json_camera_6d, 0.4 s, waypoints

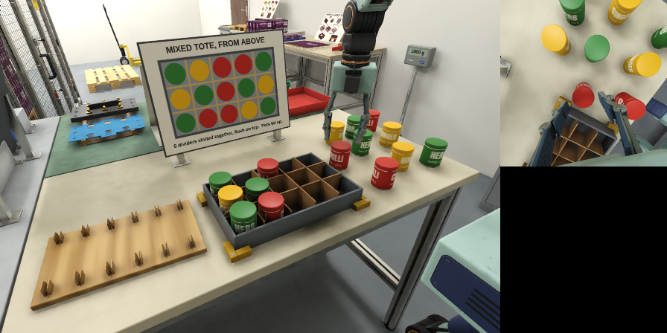R 252 -88 745, 3 85 53, 94 15 -29, 68. Base. Camera 436, -4 -85 -53
{"arm": {"position": [0.252, -0.088, 0.745], "rotation": [0.329, -0.512, 0.793, 0.944, 0.152, -0.293], "gripper": 0.068}, "base": [0.000, 0.000, 0.000]}

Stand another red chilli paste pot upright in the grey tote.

{"arm": {"position": [0.254, -0.064, 0.762], "rotation": [0.327, -0.512, 0.794, 0.944, 0.148, -0.294], "gripper": 0.068}, "base": [0.000, 0.000, 0.000]}
